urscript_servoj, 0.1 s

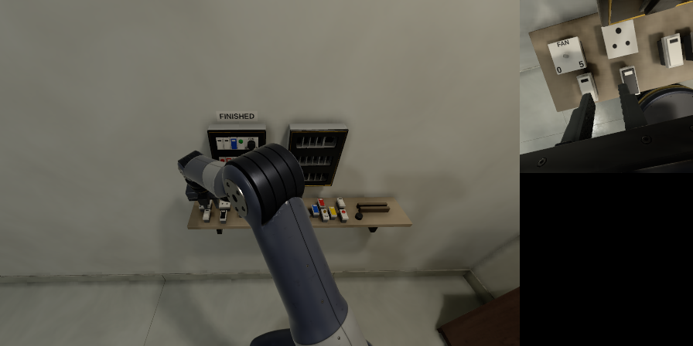R joints -38 44 67 -10 61 40, 528 323 890, 20 -4 -98, 3 -100 5, 31. Torso joints 423. Base. Camera 27 153 1459, 77 -1 -64, -2 -100 0
servoj([-0.6645, 0.7750, 1.1678, -0.1812, 1.0659, 0.7064])
rq_move(183)
set_torso([0.423])
set_base([0.000, 0.000, 0.0000])

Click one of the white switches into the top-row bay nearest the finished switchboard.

servoj([-0.6788, 0.8476, 1.1049, -0.1400, 1.0605, 0.7419])
set_base([0.000, 0.000, 0.0001])
